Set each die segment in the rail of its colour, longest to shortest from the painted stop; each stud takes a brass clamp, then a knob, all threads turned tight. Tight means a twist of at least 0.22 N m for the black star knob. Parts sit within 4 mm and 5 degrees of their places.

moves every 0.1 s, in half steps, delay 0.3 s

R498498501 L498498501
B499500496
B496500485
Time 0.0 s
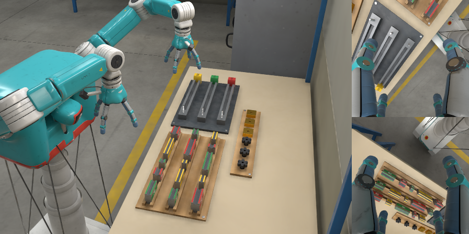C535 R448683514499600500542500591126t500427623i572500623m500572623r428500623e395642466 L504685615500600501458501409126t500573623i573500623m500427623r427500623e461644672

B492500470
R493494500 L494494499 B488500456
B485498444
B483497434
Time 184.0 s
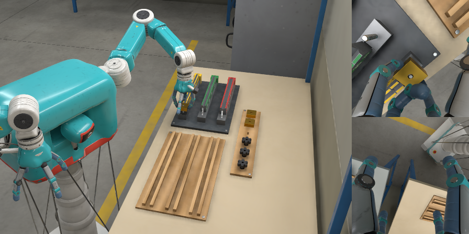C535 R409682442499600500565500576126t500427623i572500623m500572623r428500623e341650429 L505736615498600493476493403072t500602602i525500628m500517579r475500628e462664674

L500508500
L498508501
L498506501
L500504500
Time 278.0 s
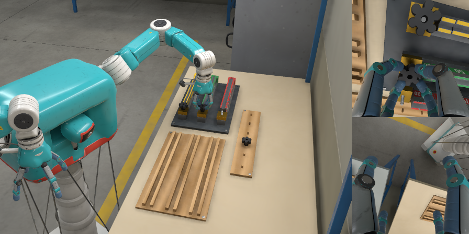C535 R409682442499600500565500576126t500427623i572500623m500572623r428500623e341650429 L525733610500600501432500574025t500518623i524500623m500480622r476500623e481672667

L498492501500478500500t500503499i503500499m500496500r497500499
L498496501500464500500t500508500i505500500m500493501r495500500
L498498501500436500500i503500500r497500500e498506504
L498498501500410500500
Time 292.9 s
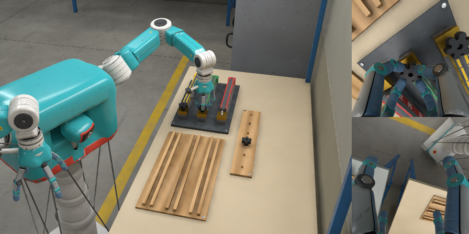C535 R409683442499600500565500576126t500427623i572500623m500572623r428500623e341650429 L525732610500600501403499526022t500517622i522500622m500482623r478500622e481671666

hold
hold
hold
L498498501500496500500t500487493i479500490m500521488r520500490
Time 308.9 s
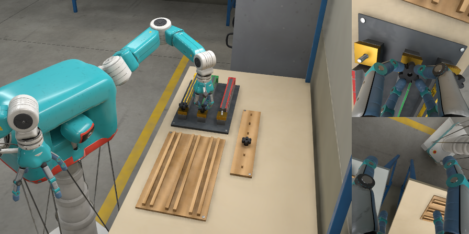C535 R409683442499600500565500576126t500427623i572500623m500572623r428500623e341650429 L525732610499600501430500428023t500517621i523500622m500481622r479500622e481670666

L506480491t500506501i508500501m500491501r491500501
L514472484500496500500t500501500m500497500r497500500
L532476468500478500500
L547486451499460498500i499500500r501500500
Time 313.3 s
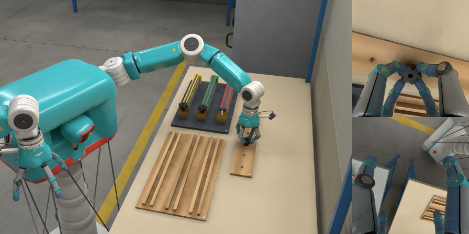C535 R409683442499600500565500576126t500427623i572500623m500572623r428500623e341650429 L567744567500600500571500430033t500523622i519500623m500477622r481500622e513665609

L493428512500434500500
L485422529501422502500e482466535
L469442555501414502500t500479489i470500480m500530483r528500483e479478571
L457468577501406502500t500476487i467500477m500533479r531500480
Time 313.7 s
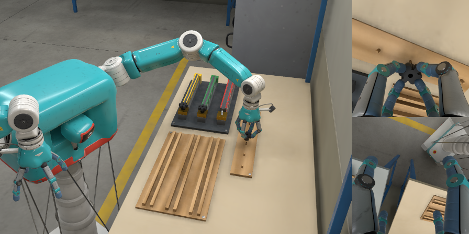C535 R409683442499600500565500576126t500427623i572500623m500572623r428500623e341650429 L567734567500600500586500450033t500523622i519500623m500477622r481500622e511660611

L452486588499404503500t500474485i464500473m500536476r534500476e466498603
L450494589499404503500t500473484i463500471m500537474r535500474e461510603
L451498586501404502500e458516594
L454500580501406502500e457524585
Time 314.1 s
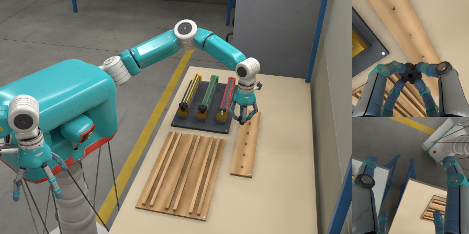C535 R409682442499600500565500576126t500427623i572500623m500572623r428500623e341650429 L560724580500600500599500515033t500523622i519500623m500477622r481500623e505656630

L462502567501412502500
L469506555501418502500
L481512533501436502500
L490514518501454502500
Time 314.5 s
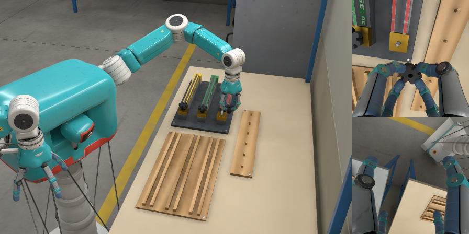C535 R409683442499600500565500576126t500427623i572500623m500572623r428500623e341650429 L549724598500600499565501576032t500523622i519500623m500477622r481500623e496661649

L497510507501476502500t500475486i465500475m500535477r532500478
Lt500480490i471500482m500528484r525500485
hold
L498496501
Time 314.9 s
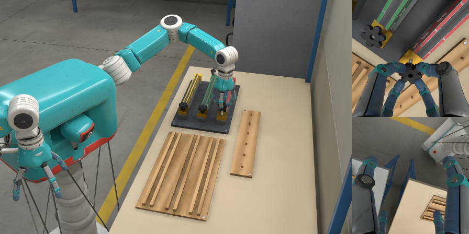C535 R409682442499600500565500576126t500427623i572500623m500572623r428500623e341650429 L546727605499600500526500596032t500523622i519500623m500477622r481500623e493663653

hold
L500498500502500499500
L501502497
L501504497
L500506500
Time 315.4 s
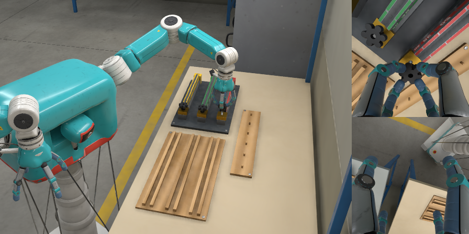C535 R409682442499600500565500576126t500427623i572500623m500572623r428500623e341650429 L546727605499600500526500597033t500523622i519500623m500477622r481500623e493663653

L499508503
L498510501t500479489i470500480m499530482r527500484
L500510500t500480490i471500482m499529483r525500485
L498508501
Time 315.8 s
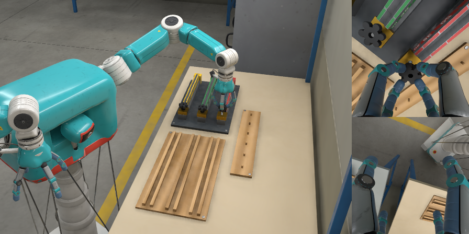C535 R409682442499600500565500576126t500427623i572500623m500572623r428500623e341650429 L546729605500600501526499597033t500523622i519500623m500477622r481500623e494663652

L498508501
L500508500
hold
L500498500t500476486i467500476m499533478r529500481
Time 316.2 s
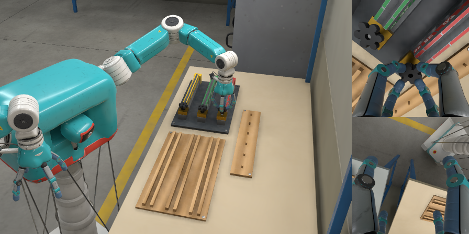C535 R409682442499600500565500576126t500427623i572500623m500572623r428500623e341650429 L546731605500600501526499597033t500523622i519500623m500477622r481500623e494663652

Lm499533478
Lt500476487m499533479
Lm499533479
hold
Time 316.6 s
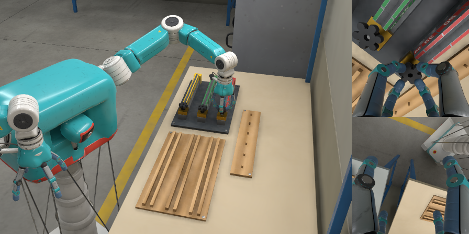C535 R409682442499600500565500576126t500427623i572500623m500572623r428500623e341650429 L546732605500600501526499597032t500523622i519500623m500477622r481500622e494663652

hold
L502496499501514502500t500474485i464500473m499536475r532500478
L502496499501536502500t500473483i463500470m499537473r534500476
L502496499501566502500m499537473
L502496499500594500500m499537474
L502496499498606501500
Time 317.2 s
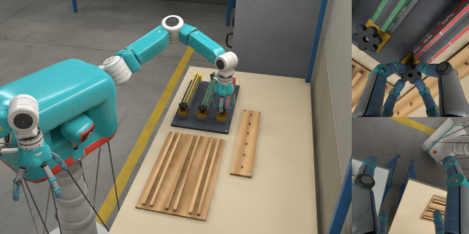C535 R409682442499600500565500576126t500427623i572500623m500572623r428500623e341650429 L546732605499600501538499593032t500523622i519500623m500477622r481500622e494663652

L502498499498608501500t500478487m500536475r535500472
L502498499498608501500
L502498499499608503500
L502498499499608503500
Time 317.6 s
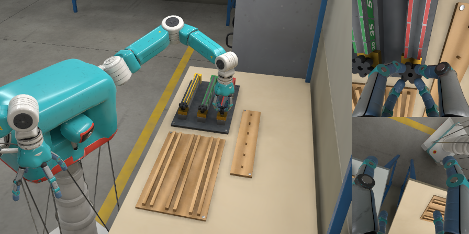C535 R409682442499600500565500576126t500427623i572500623m500572623r428500623e341650429 L546731605499600502591500542027t500518620i519500623m500478622r482500623e494664652

L502498499498608501500
L503498501498608501500
L503498501499608503500e501494494
L503498501499608503500
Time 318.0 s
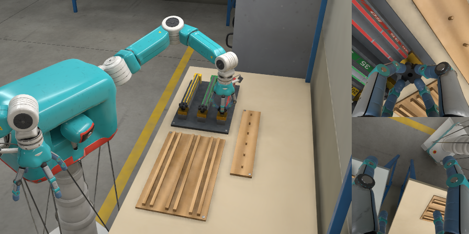C535 R409682442499600500565500576126t500427623i572500623m500572623r428500623e341650429 L546731605500600502593501464027t500519620i519500623m500478622r482500623e494664652

L503498501499610503500
L503498501499608503500
L502498499499608503500
L502498499498608501500
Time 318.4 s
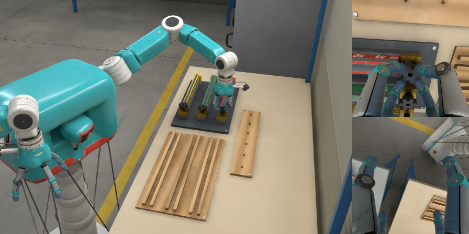C535 R409682442499600500565500576126t500427623i572500623m500572623r428500623e341650429 L546731605499600502537502407027t500519620i519500623m500478622r482500623e494664652

L502498499498608501500
L502498499500608500500
L502498499501608502500
L502498499499610503500
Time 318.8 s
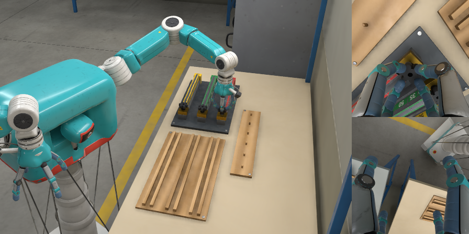C535 R409682442499600500565500576126t500427623i572500623m500572623r428500623e341650429 L546731605499600501458501409027t500519620i519500623m500478622r482500623e494664652

L502498499498610501500e502496496
L502498499498608501500
L502498499500608500500
L502498499500608500500
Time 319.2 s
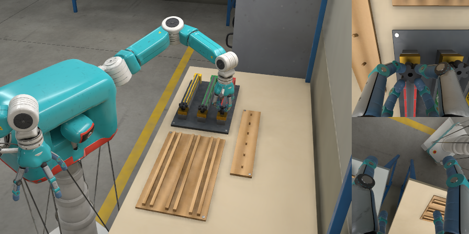C535 R409682442499600500565500576126t500427623i572500623m500572623r428500623e341650429 L546731605499600501405499468027t500519620i519500623m500478622r482500623e494664652

L502498499499600503500
L502498499499564503500
hold
L502498499500504500500
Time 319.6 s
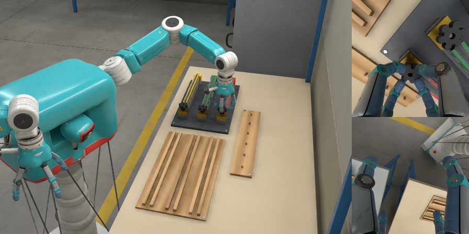C535 R409682442499600500565500576126t500427623i572500623m500572623r428500623e341650429 L546731605499600502411498545027t500519621i519500623m500478622r482500623e494664652

hold
L500498500
hold
hold
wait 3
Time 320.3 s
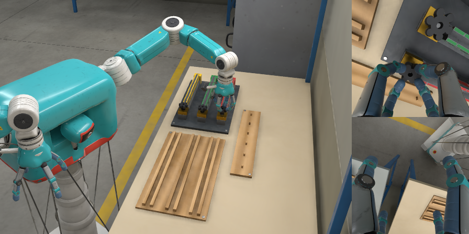C535 R409682442499600500565500576126t500427623i572500623m500572623r428500623e341650429 L546731605499600502415498553028t500519621i519500623m500478622r482500623e494664652

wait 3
L500498500500496500500t500481489i467500476m500532480r531500477
L502496499500494500500t500493496i484500489m500517492r515500490
L502496499500492500500t500507501i505500498m500498500r495500499
L502496499500488500500t500511502i511500500m500492501r488500500
L500496500500478500500t500512503i513500501m500490502r486500501
L498498501500464500500t500507502r490500502
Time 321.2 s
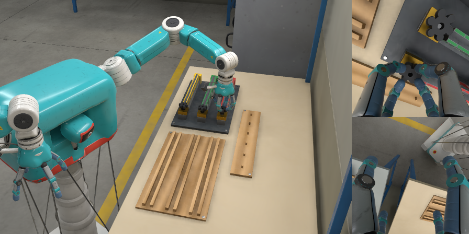C535 R409682442499600500565500576126t500427623i572500623m500572623r428500623e341650429 L546731605499600502413498550028t500520621i519500622m500478621r481500622e495664652

L498498501502434499500i504500501m500496501r496500501
L498498501502406499500m500499500
L498498501501394497500t500499500m500501500r501500500
L499496503501392497500
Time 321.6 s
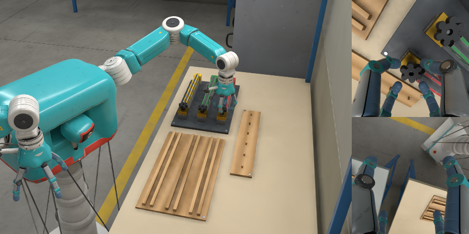C535 R409682442499600500565500576126t500427623i572500623m500572623r428500623e341650429 L546731604499600502402498521048t500531623i531500623m500469623r469500623e495664652

L499496503500392500500
L498498501500392500500
L500498500502392499500
L500498500502392499500
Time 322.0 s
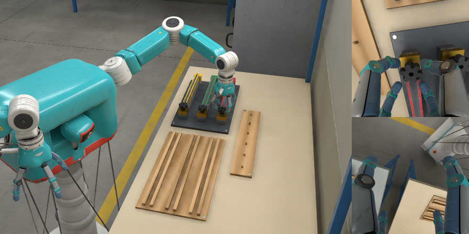C535 R409682442499600500565500576126t500427623i572500623m500572623r428500623e341650429 L546731605499600502418500443047t500530623i531500623m500470623r470500623e495665652

L498498501501390497500
L498498501501392497500e499494498
L498496501502392499500
L499496498502392499500
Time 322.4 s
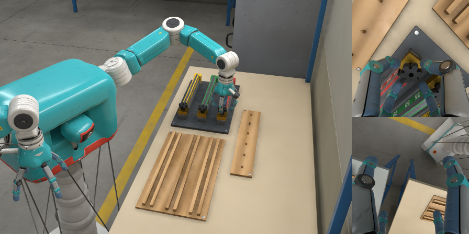C535 R409683442499600500565500576126t500427623i572500623m500572623r428500623e341650429 L546731604499600502486501401046t500530623i531500623m500470623r470500623e495665653

L498500501502392499500
L498498501502392499500
L498496501502392499500
L498496501501392497500
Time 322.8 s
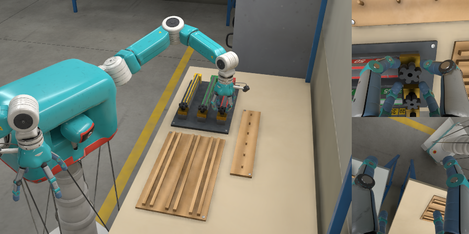C535 R409683442499600500565500576126t500427623i572500623m500572623r428500623e341650429 L546731604499600502563502422046t500530623i531500623m500470623r470500623e495664652

L500498500501390497500
L501498502502390499500
L498498501500392500500
L498498501500392500500
